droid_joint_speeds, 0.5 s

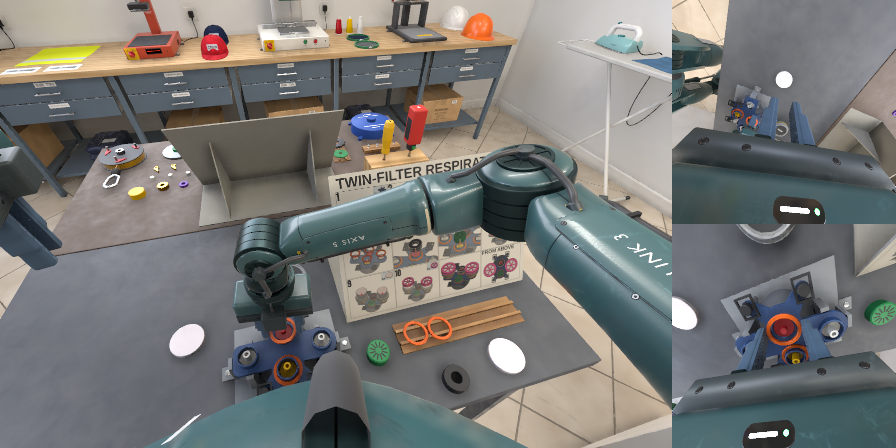R joints 84 -2 -106 91 -97 74 -93, 346 94 84, -1 1 -100, 14 -99 -1, 47. L joints 125 80 -104 126 -73 103 -18, 325 332 318, 0 0 -100, 91 42 0, 17. Torso joints 500. Base. Head 0 45. Camera 111 0 570, 71 0 -70, 0 -100 0

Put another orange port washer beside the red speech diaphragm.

[-0.03, -0.01, -0.03, -0.03, -0.03, -0.03, -0.01, 0.61, 0.00, 0.00, 0.00, 0.00, 0.00, 0.00, 0.00, 0.84, 0.000, 0.000, 0.000, 0.000, 0.00, 0.00]
